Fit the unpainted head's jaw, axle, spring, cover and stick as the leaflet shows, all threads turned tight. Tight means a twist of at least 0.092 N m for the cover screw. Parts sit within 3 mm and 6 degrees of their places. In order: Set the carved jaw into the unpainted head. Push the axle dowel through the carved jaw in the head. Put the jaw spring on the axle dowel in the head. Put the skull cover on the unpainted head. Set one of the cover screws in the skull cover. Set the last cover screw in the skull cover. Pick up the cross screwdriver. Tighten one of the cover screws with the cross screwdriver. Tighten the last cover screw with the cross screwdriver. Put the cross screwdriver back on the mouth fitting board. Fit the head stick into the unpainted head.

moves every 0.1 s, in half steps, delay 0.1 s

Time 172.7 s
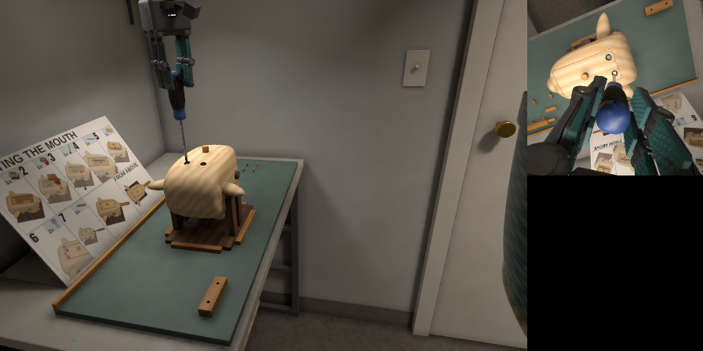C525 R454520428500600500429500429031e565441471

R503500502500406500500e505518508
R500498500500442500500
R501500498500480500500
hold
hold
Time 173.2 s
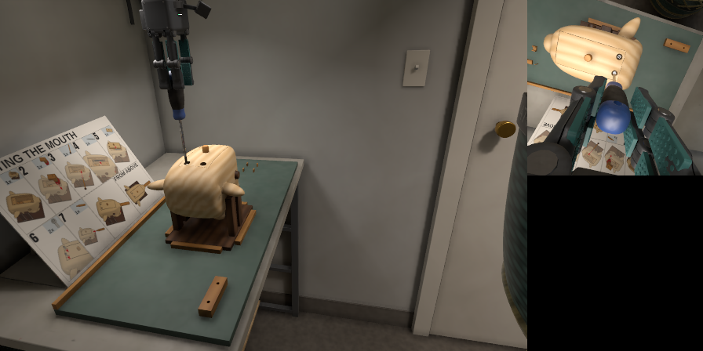C525 R455520429500600500477500403031e565445472

R500504500500504500500
R500508500500508500500
R498510499500512500500
R499510497500522500500
R498508496500554500500e497498498
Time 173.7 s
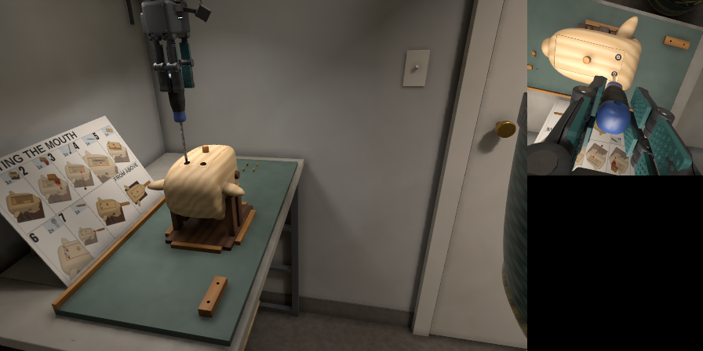C525 R454522429500600499469500405031e565445472

R498506496500586500500e496490495
R498506496500600500500
R497506498500604500500e494484491
R497506498501606498500
R497506498501604498500e493480488
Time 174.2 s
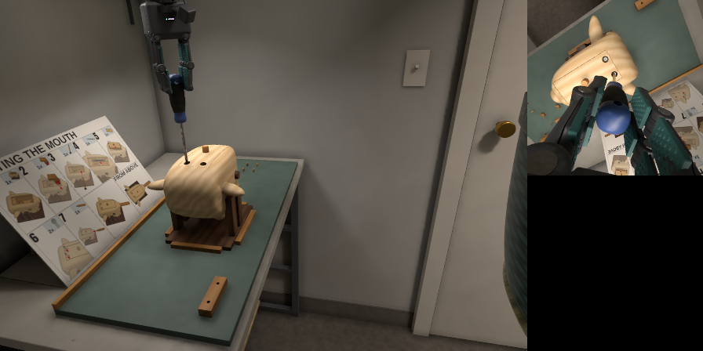C525 R454522428500600499409499459031e564442470

R496506499503604499500
R497506501501606498500e493474486
R496506502501606498500e492478487
R496506502501606498500
R497506505501604498500e489476483
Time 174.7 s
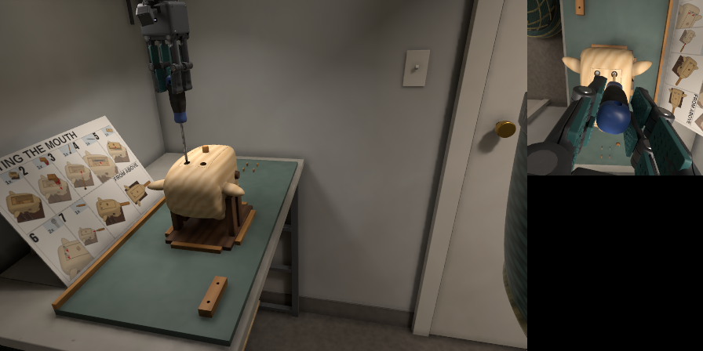C525 R453522428499600499416500554031e563435467

R498506503501604498500
R499506504501606498500e492470480
R499506504501606498500e492472480
R501506506502608497500
R501506506502608497500e489466476
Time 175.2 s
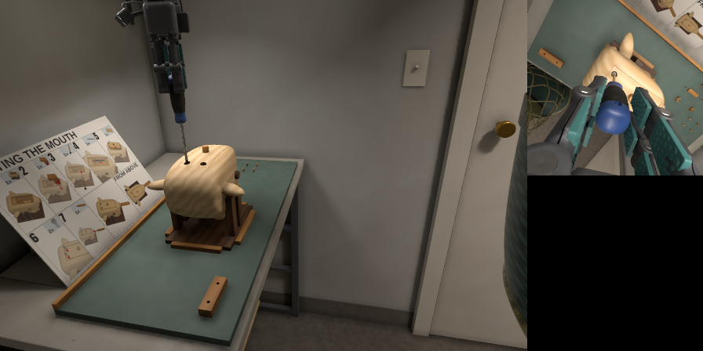C525 R452522429499600499500501600031e562427463

R502506504501608498500
R504506505501610498500e491462470
R505506503501610498500e489462469
R505506503502610497500
R503506502502612497500e486456460
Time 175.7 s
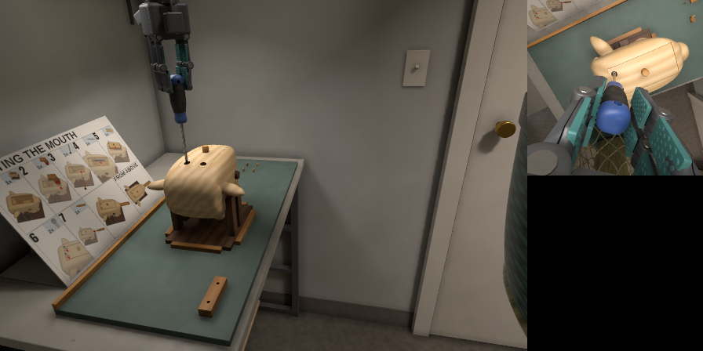C525 R453522431499600499585501552031e561418456

R504506501502612497500
R507506500504614498500e484452451
R506504502503592499500
R503504502501548498500
R501504503502514497500
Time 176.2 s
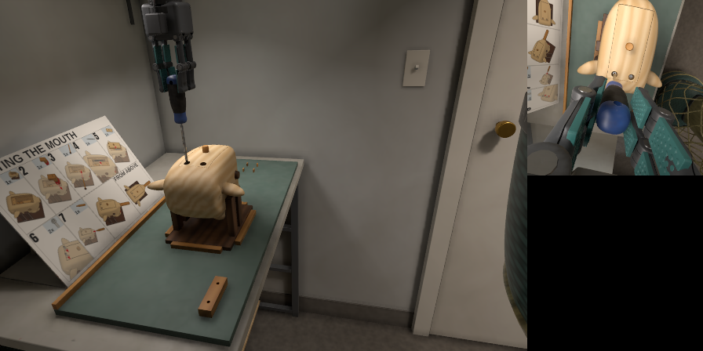C525 R454522431499600499593501463031e558406446

hold
hold
R501494498
R500486500503494499500
R497486501501456498500e508514517
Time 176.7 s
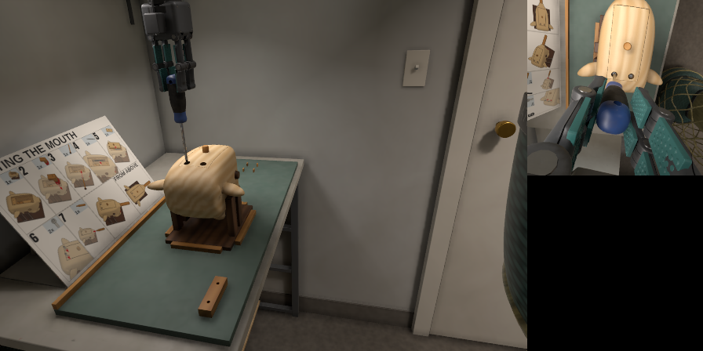C525 R454522431500600499592500461031e558405444

R497494498500414500500e511538541
R497500498500396500500
R496502499498394499500e510546543
R495500497498394499500
R497500493497394501500e508544536
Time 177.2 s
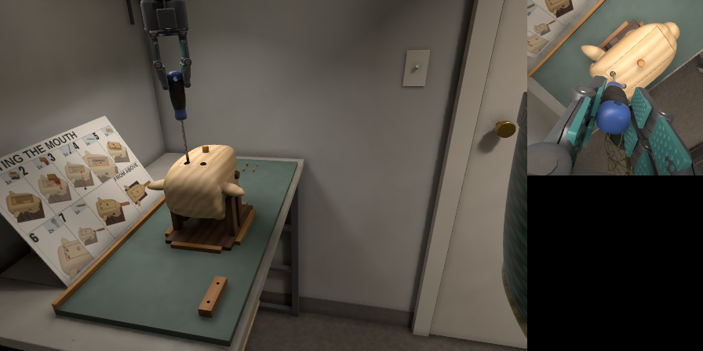C525 R453521431501600500591499543031e560413452

R497498493499394502500e507542533
R497498493500394500500
R497500493500392500500e504538524
R497498493498392499500
R502500494498394499500e505536522
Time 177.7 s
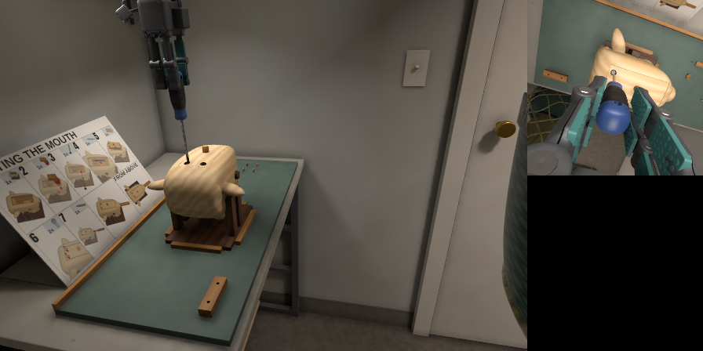C525 R452521429500600500512500599031e561424460

R502498494499392502500
R504500493499394502500e506532520
R503498492500394500500e504532519
R503500495500394500500e502530516
R502500497498394499500
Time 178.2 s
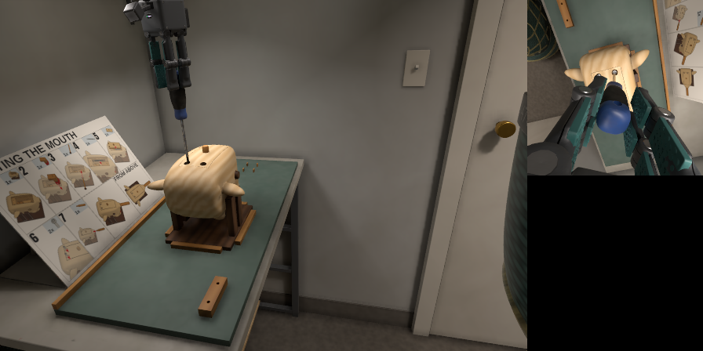C525 R453520428500600500422500562031e563433466

R504500498498396499500e503526514
R504498498500398500500
R504500498500398500500e506526513
R504498498500398500500
R503500499500400500500e507524512
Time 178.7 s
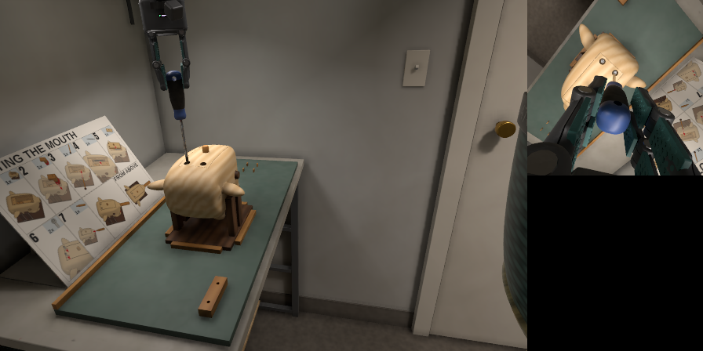C525 R454521428500600500405500468031e564440469

R502498501497398501500
R503500502498398499500e505522510
R503500502500400500500
R500500500500426500500
R501498498500466500500
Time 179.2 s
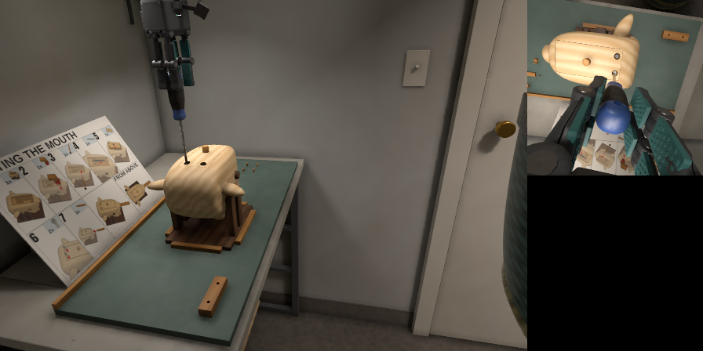C525 R454521429500600500469500405031e565445472

R499498497500492500500
hold
R501500498500500500500
hold
hold
R501504498500504500500
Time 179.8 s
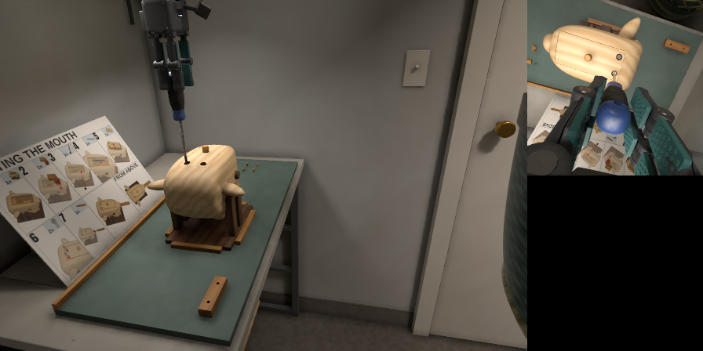C525 R454521429500600500477500403031e565446472

R501510498500510500500e501506503
R499512497502514501500e496510502
R498510499502524501500
R498508499500556500500
R498506496500586500500e497486493
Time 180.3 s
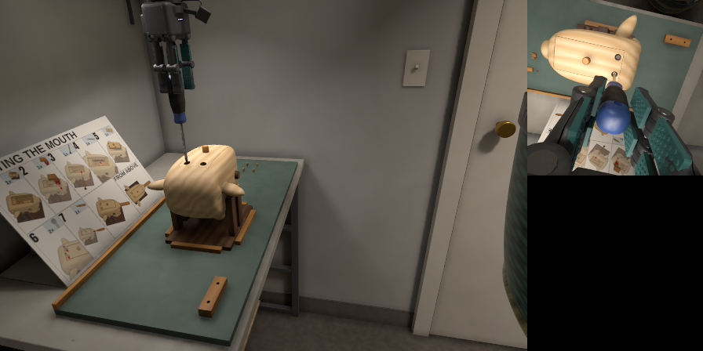C525 R455522428500600500466500406031e565447473

R498506496502598501500
R497506498502604501500e494482491
R496506499500606500500
R496506499501606498500e492478487
R496506499501606498500
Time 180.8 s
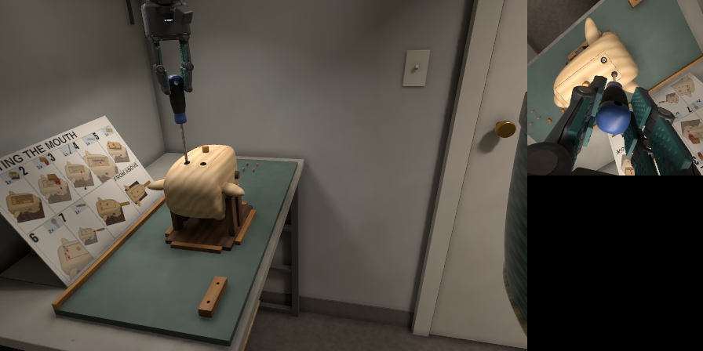C525 R454522428499600499405499469031e564441470

R497506501503606499500e492478487
R496506502501606498500
R498506503501604498500e493476486
R498506503501606498500
R498506503501606498500e492474483
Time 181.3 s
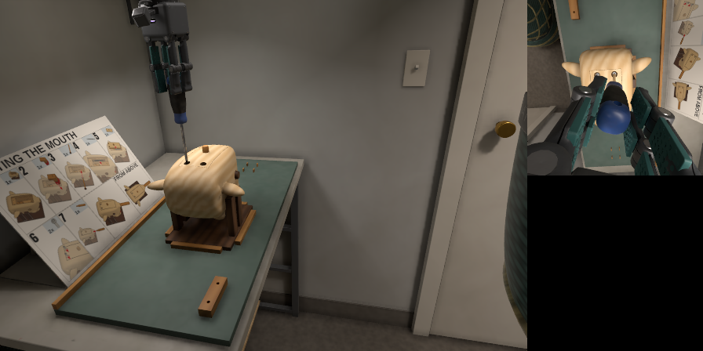C525 R453522428499600499422500563031e563435467

R498506503501606498500
R499506504501606498500e490472482
R500506507501606498500
R501506506501578498500e493478486
R501506503501536498500
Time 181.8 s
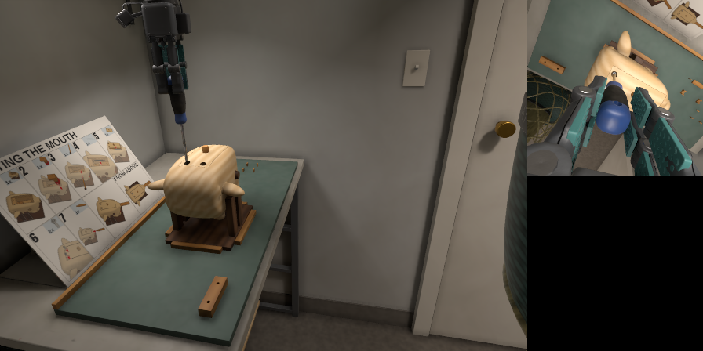C525 R452523429499600499510501599031e562427462

hold
hold
R500506500501506498500
R502506501501534498500
R502506501503562499500e494480484
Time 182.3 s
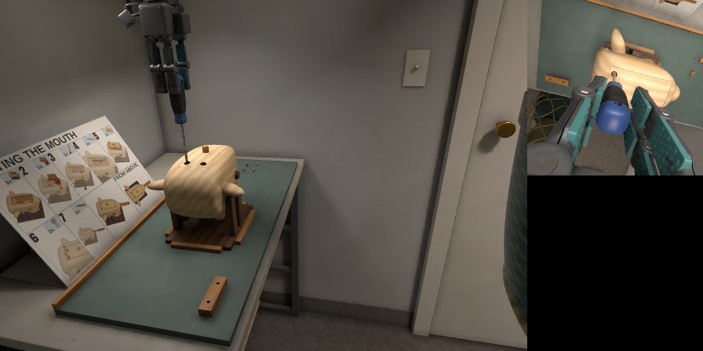C525 R452523430499600499528501596031e562426462

R503506502503574499500
R503506502501574498500
R502506501501548498500e493484486
R500506500501520498500
hold
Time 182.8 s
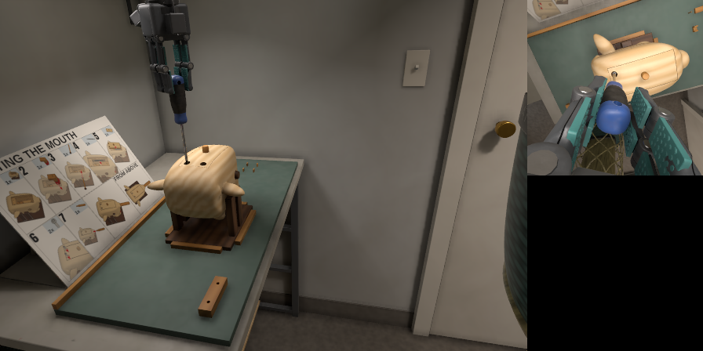C525 R452523430499600500573501568031e561420458

hold
R500504500501496498500
R501496498501488498500
R501470498501488498500
R503446507501492498500e517486499
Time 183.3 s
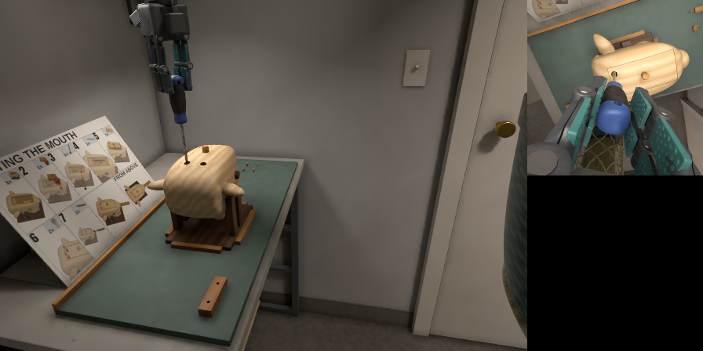C525 R452523430499600499571501570031e561420458

R513452535502476501500e536504519
R523474570501454506500e557526540
R530500601500440507500e569546555
R531516613502432508500e571558556
R532522612502430508500e569562552
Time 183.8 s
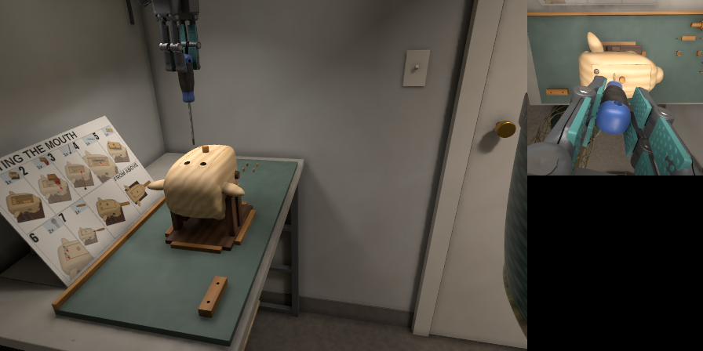C525 R457514444497600500545501589031e573424465

R536522610502428508500e569564548
R537526608502426508500e564564542
R535536607502426508500e555566536
R529554598499426509500e542566530
R525570586497426508500e529566526
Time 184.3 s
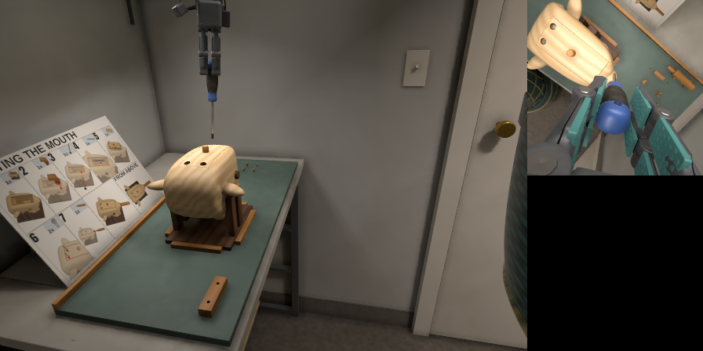C525 R466522475489599496478502597031e591442478

R522584572497426508500e515564522
R520594561496426507500e501564517
R519602555496428507500
R517604554496430507500
R516602549494434506500
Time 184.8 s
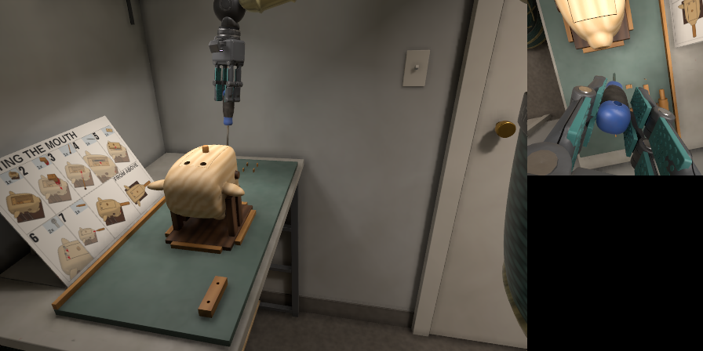C525 R473546496490598484420502560031e593460483

R514598540495444504500
R509582523499466504500e476542504
R505560508503488502500e486530503
R507538522508498498500e490518501
R512526544514500497500e491506499
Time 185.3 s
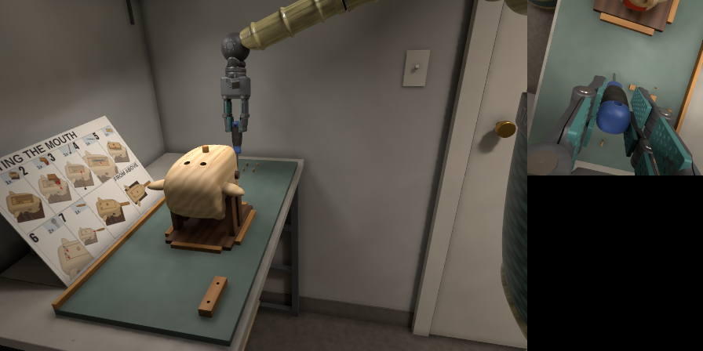C525 R476571505495597477403500524031e586472484

R515534558519500496500
R514544562522500495500
R512550558522500495500
R513554554522500495500
R513554549523500494500
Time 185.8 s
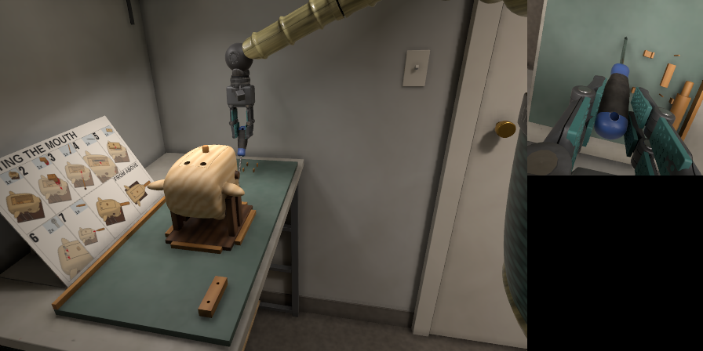C525 R479580520498600492403500523032e583474484

R510556543523500494500e476520496
R509562537525500495500
R508568532525500495500
R506560523520500494500
R503548514517500497500
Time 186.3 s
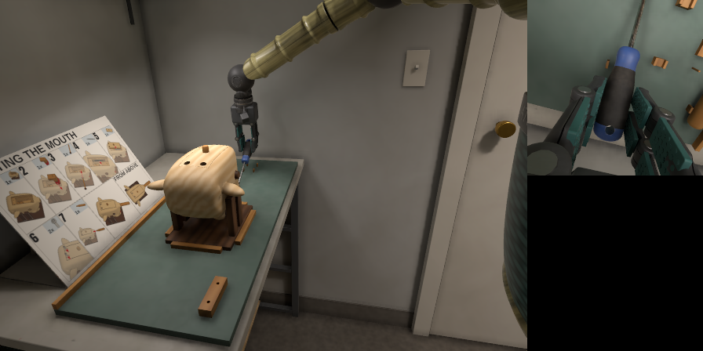C525 R482596532503599511403500523032e576479482

R503538507516500498500
R502536504516500498500
R501536503514500497500
R499534502512500496500
R500522500
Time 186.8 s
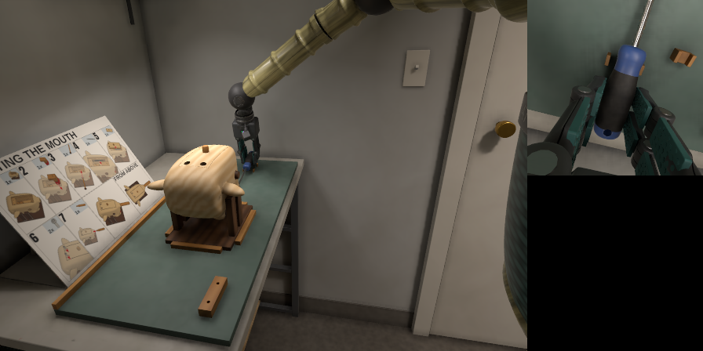C525 R483607535505598521403500524032e570482481

R499506497506500499500e497508501
R501502498e502506501
Re496500499
hold
hold
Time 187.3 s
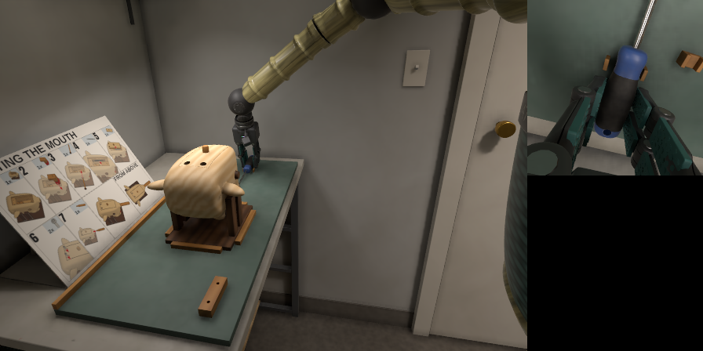C525 R483610535505597523403500524031e569484481

R498500499503500499514
hold
hold
R498496499503498499500
hold
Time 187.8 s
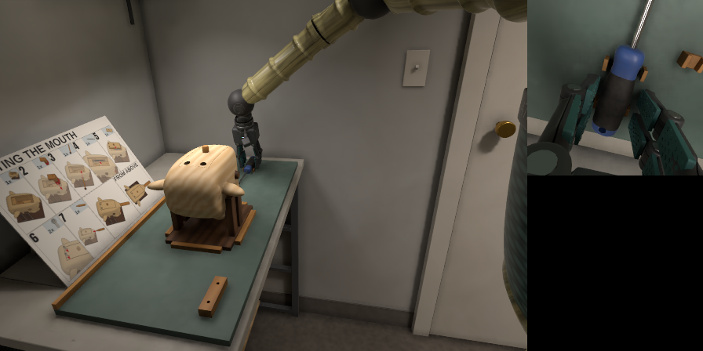C525 R483611535506597524403500524046e568484480

hold
hold
hold
hold
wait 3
R498460499
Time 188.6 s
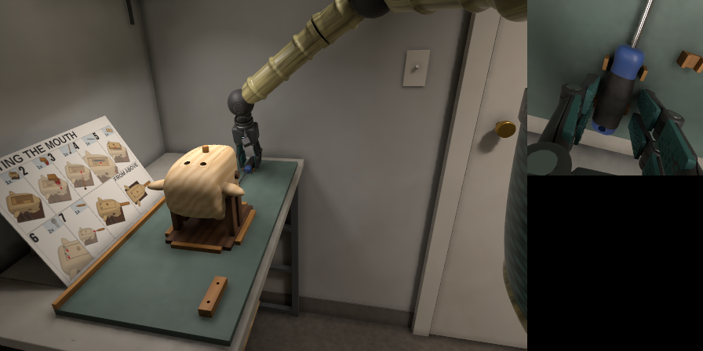C525 R483611535506597525403500523046e568483480

R489426498500500500492
R451430499497500501500e478484493
R409458500494500501500e433516478
R382484502493500500500e400538463
R372494502494500501500e385554453
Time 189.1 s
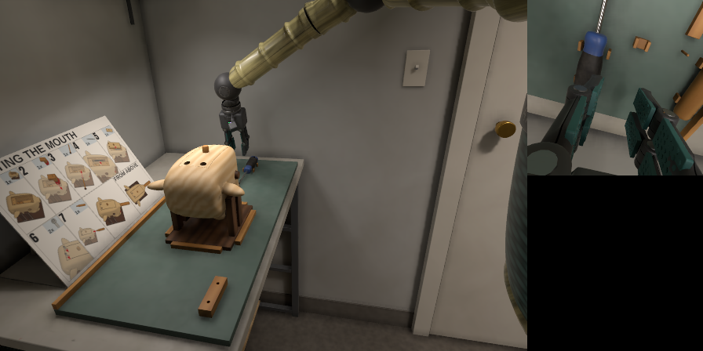C525 R469597535505597522403500523038e563480479

R386498502494500501500
R400494504496498502500
R422496502498498503500
R461500498
R489500498
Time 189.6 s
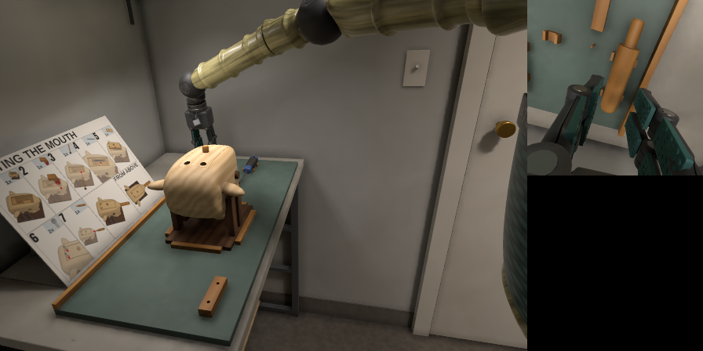C525 R443597536504599516403500522038e535496464

hold
R500498500500500500500
R500498500
R501500498
hold
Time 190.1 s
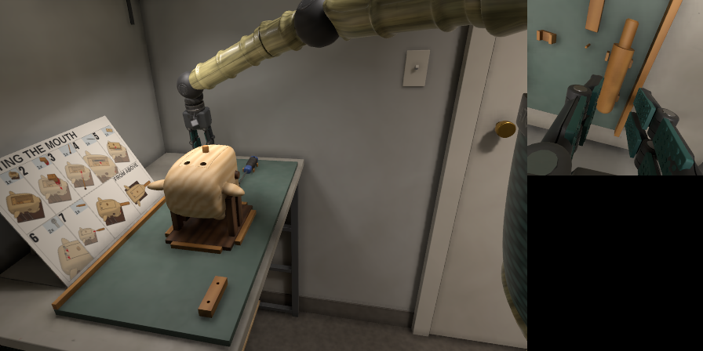C525 R442597536504599517402500522038e533497462

R504510501
R503534502
R502550501
R500546500
R501534498
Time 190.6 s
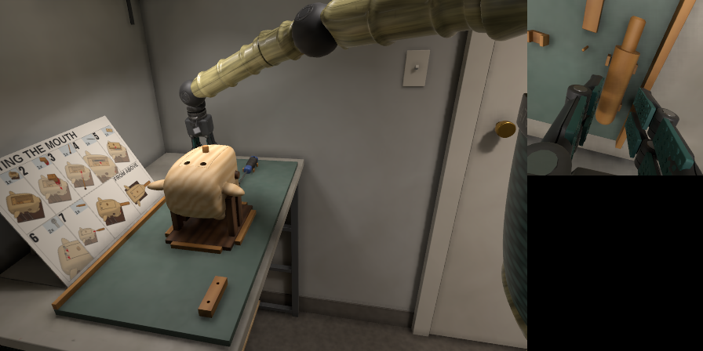C525 R443605537504599517402500522038e532503461

R501526498
R501518498
hold
hold
hold
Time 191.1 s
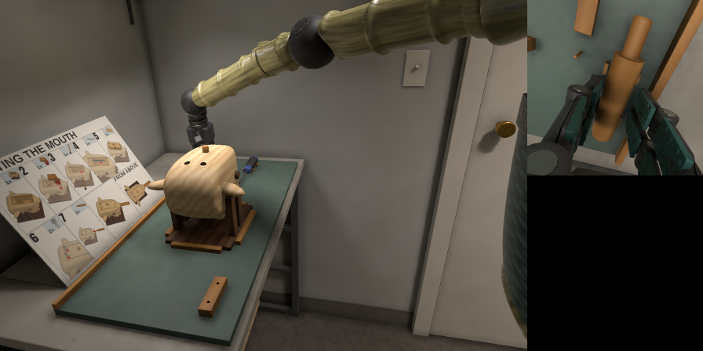C525 R443611537504599517403500522038e529509458

R499498497500500500463
hold
hold
R497496501502500501500
hold
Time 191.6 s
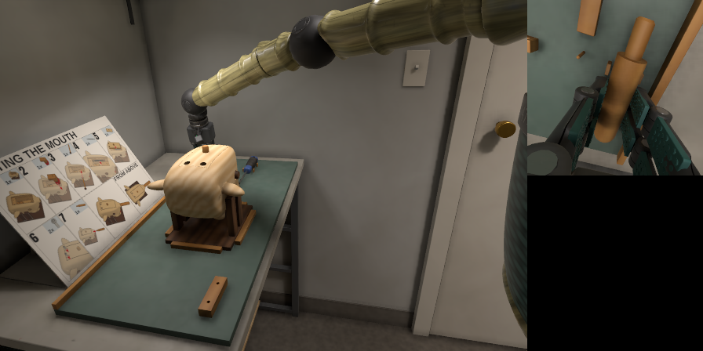C525 R444610536504599517403500522027e530509458

R494498498
R496498499
hold
hold
R498464496
R501432491e537430538
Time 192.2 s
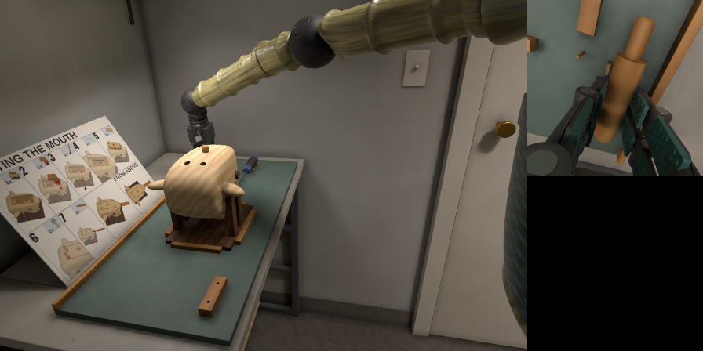C525 R444610537504598517403500522027e529509458

R519420474
R532428454
R541430441
R545430431
R548428426e582414532
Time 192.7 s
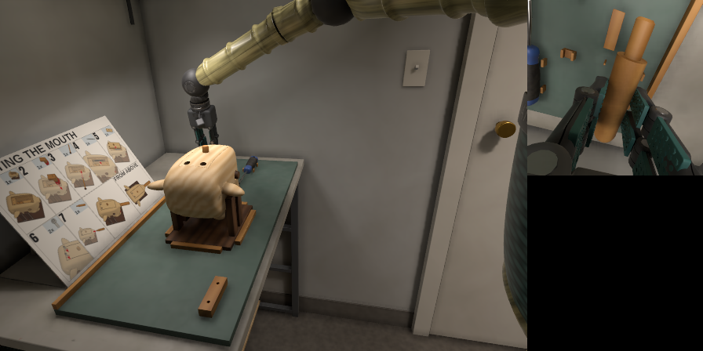C525 R449592528503598518402499522027e545483471

R552426424
R552428424
R550430423
R548450426e561458513
R542474432e550478511
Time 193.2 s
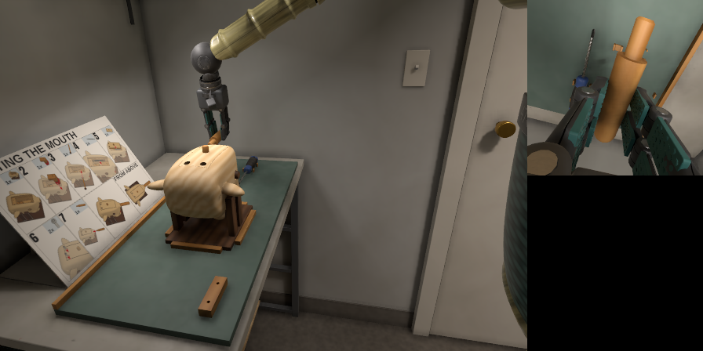C525 R462573508503598518402499522027e566462477

R530492455e527488506
R512498482
R502500494
hold
hold
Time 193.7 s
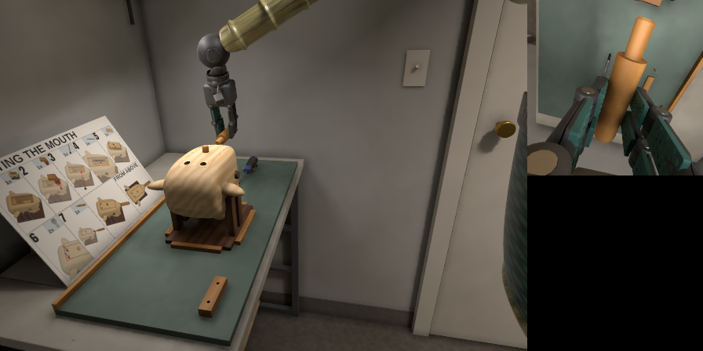C525 R469570498504598517403500522027e574458479

R503500499
R510510495
R519522489
R522526488
R519522486
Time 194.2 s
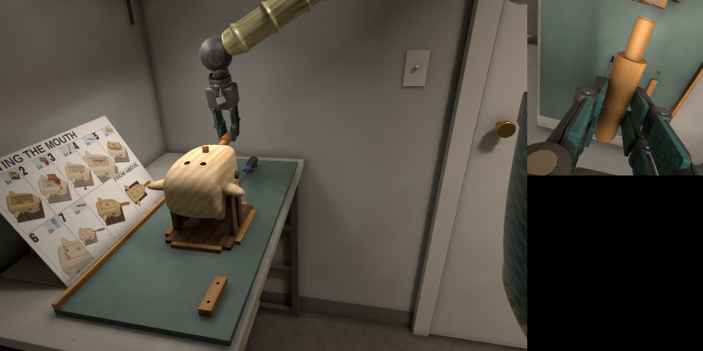C525 R471572497504598517403500522027e575459479

R511512483
R501504484
R497500483
R497498483
R496498488
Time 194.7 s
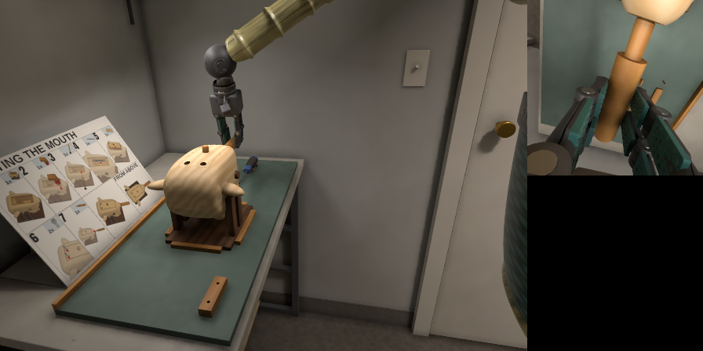C525 R473576493504598517403500522027e575459479

R499498494
hold
hold
R498498489
R495498478e496504499
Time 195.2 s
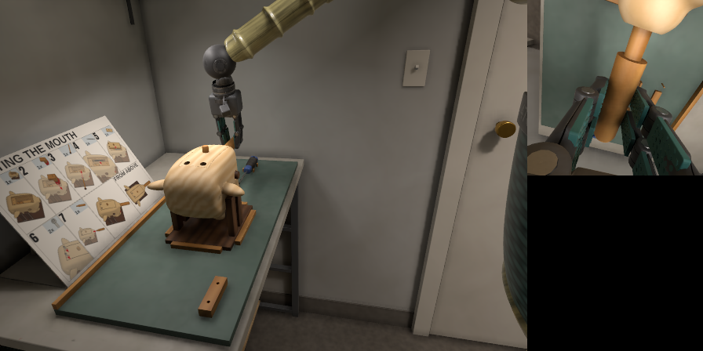C525 R473576492504598517403500522027e575459479

R493498474
R495498475
R496498481
R495498485
R498498492
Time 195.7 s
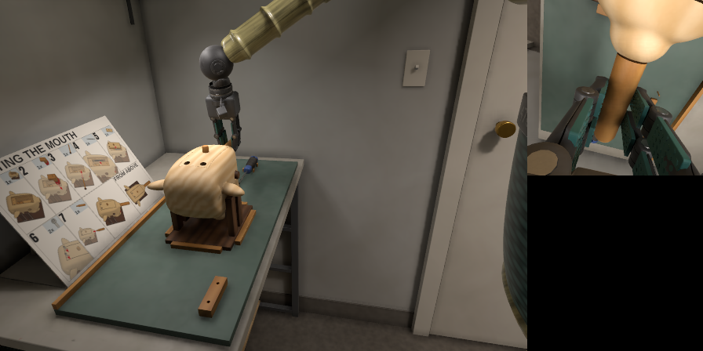C525 R471576486504598517403500522027e573458479

hold
hold
R501498496500500500515
hold
hold
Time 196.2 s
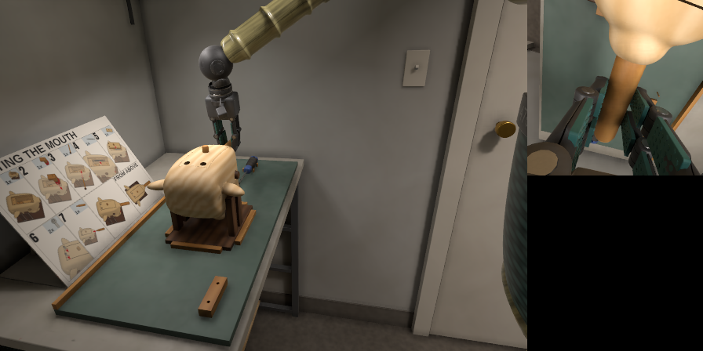C525 R471576485504598517403500523032e573458478

hold
R500500500
hold
hold
hold
R502462508
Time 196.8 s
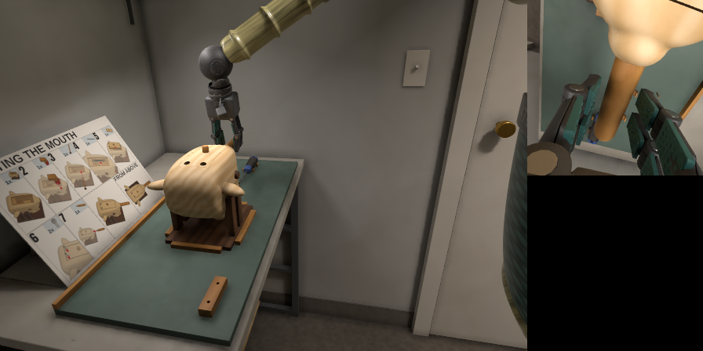C525 R471576485504598517403500522042e573458478

R508424517e536476504
R526406512e559472508
R544406505e571472508
R554406497e579472506
R556416491e579482506
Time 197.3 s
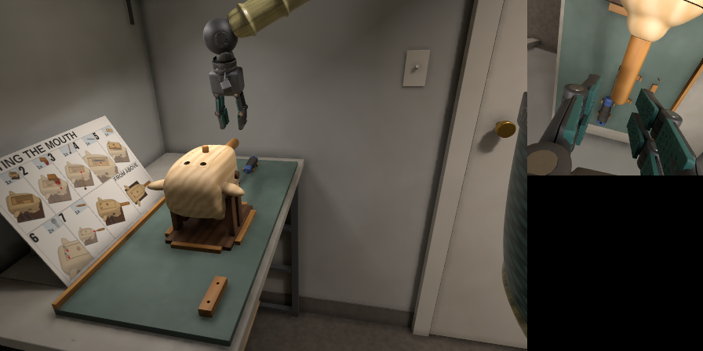C525 R477557488503598517403499522042e585452480

R536448492e548490503
R514484497
hold
R497502498
hold
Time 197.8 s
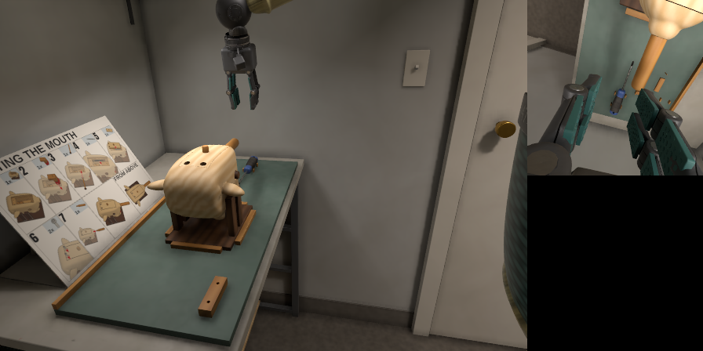C525 R485546487504598517403500522042e596449481

hold
R501496498
R501498498
hold
hold
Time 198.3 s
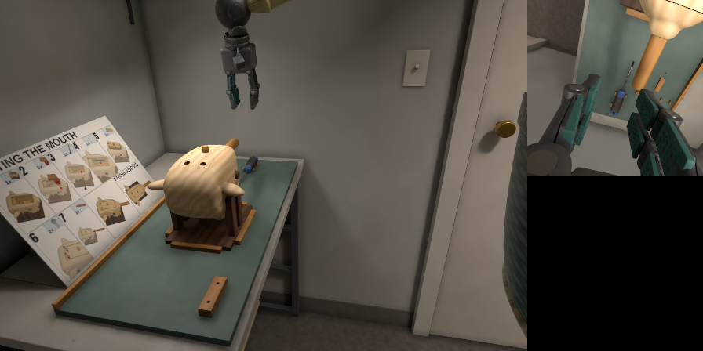C525 R485546487504598517403500522042e596449481

hold
hold
hold
hold
hold
